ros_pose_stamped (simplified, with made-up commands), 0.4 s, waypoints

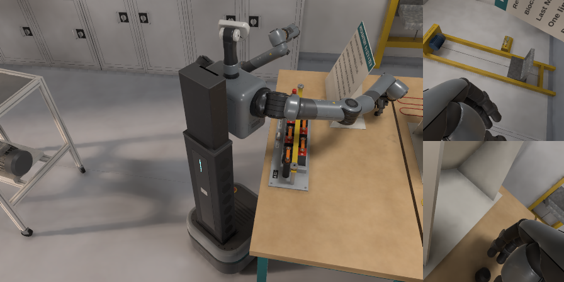R 706 -395 37, 0 0 -100, 75 66 0, 41, tips 17 18 123, 26 75 125, 6 76 124, -13 40 66. L 654 142 279, 53 49 -70, -85 28 -45, 20, tips 17 -28 123, 25 -65 124, 6 -65 124, -13 -40 66. Base. Camera -846 -916 1229, 46 56 -68, 73 -68 -7
right_pose: {position: {x: 0.7058, y: -0.3945, z: 0.0370}, orientation: {x: -0.414, y: -0.910, z: 0.001, w: 0.000}}
right_gripper: {position: 0.0411}
right_thumb: {thumb_x: 0.0170, thumb_y: 0.0178, thumb_z: 0.1232}
right_index: {index_x: 0.0261, index_y: 0.0751, index_z: 0.1247}
right_middle: {middle_x: 0.0056, middle_y: 0.0757, middle_z: 0.1241}
right_ring: {ring_x: -0.0131, ring_y: 0.0401, ring_z: 0.0665}
left_pose: {position: {x: 0.6545, y: 0.1424, z: 0.2792}, orientation: {x: -0.599, y: 0.700, z: 0.014, w: 0.389}}
left_gripper: {position: 0.0197}
left_thumb: {thumb_x: 0.0172, thumb_y: -0.0285, thumb_z: 0.1232}
left_index: {index_x: 0.0251, index_y: -0.0645, index_z: 0.1242}
left_middle: {middle_x: 0.0056, middle_y: -0.0649, middle_z: 0.1244}
left_ring: {ring_x: -0.0131, ring_y: -0.0403, ring_z: 0.0664}
base: {forward: 0.0000, left: 0.0000, turn_left: 0.000}

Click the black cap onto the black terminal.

right_pose: {position: {x: 0.7060, y: -0.3944, z: 0.0195}, orientation: {x: -0.414, y: -0.910, z: 0.000, w: 0.000}}
right_gripper: {position: 0.0293}
right_thumb: {thumb_x: 0.0171, thumb_y: 0.0230, thumb_z: 0.1233}
right_index: {index_x: 0.0258, index_y: 0.0667, index_z: 0.1247}
right_middle: {middle_x: 0.0056, middle_y: 0.0692, middle_z: 0.1241}
right_ring: {ring_x: -0.0133, ring_y: 0.0399, ring_z: 0.0664}
left_pose: {position: {x: 0.6542, y: 0.1423, z: 0.2794}, orientation: {x: -0.599, y: 0.700, z: 0.014, w: 0.389}}
left_gripper: {position: 0.0195}
left_index: {index_x: 0.0248, index_y: -0.0647, index_z: 0.1242}
left_ring: {ring_x: -0.0134, ring_y: -0.0407, ring_z: 0.0660}
